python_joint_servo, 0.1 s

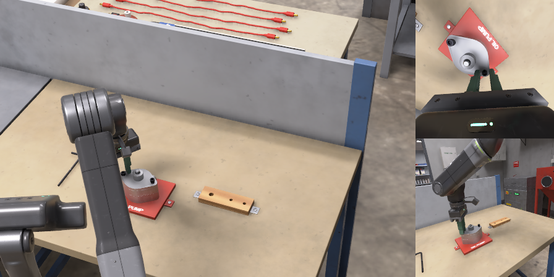R joints -38 46 74 0 59 167, 543 296 86, 0 0 -100, -78 62 0, 21. Torso joints 481. Base. Camera -618 -512 1443, 67 31 -67, 38 -92 -5
arm.servo_j([-0.666, 0.805, 1.297, -0.003, 1.037, 2.907])
arm.gripper.move(0.021)
torso.move(0.481)
base.move(0.000, 0.000, 0.000)

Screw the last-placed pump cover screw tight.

arm.servo_j([-0.665, 0.805, 1.300, -0.003, 1.036, 2.789])
arm.gripper.move(0.027)
